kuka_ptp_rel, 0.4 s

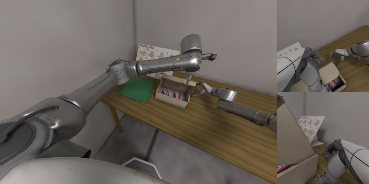R joints 58 54 -90 66 24 17 90, 787 -263 861, 13 55 -82, 92 25 31, 65, tips 12 10 134, 25 91 136, 6 91 135, -12 92 131. L joints 76 17 -56 95 48 -85 76, 659 -154 1081, -10 -21 -97, -97 22 5, 87, tips 10 0 134, 25 -103 135, 7 -103 135, -12 -103 132. Torso joints 742. Base. Head 17 47. Camera 134 21 1440, 64 20 -74, 29 -96 0

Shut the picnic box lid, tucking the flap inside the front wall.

R: PTP_REL {A1 -0.51, A2 -1.52, A3 0.62, A4 -0.57, A5 0.12, A6 -0.62, A7 -0.46}
R: GRIP(64.7)
L: PTP_REL {A1 1.56, A2 -2.42, A3 -0.55, A4 -3.85, A5 0.59, A6 1.15, A7 -2.04}
L: GRIP(87.1)
